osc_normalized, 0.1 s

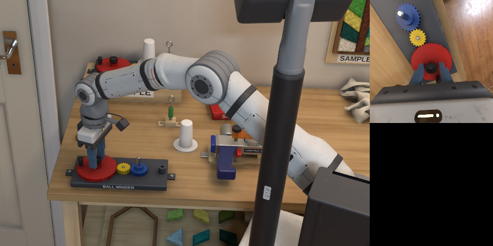R 163 680 56, 0 -1 -100, -100 -5 0, 36. Camera -975 -23 1111, 76 30 -57, 39 -92 4

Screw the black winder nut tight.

[0.000, 0.000, 0.000, -0.001, 0.000, 0.153, 0.34]
